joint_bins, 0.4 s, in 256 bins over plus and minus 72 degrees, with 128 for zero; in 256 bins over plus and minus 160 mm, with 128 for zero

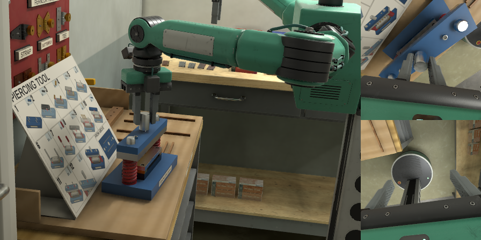R joints 120 51 -86 123 -59 101 -104, 409 -202 341, 0 1 -100, 0 -100 -1, 110. L joints 124 78 -122 107 -83 90 150, 502 487 173, 0 -1 -100, -84 -55 0, 29. Torso joints 612. Base. Camera 253 1670 566, 13 -94 -31, -99 -16 6

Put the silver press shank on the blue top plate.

128 128 128 128 128 128 128 255 126 129 130 128 127 129 101 49 128 128 128 128
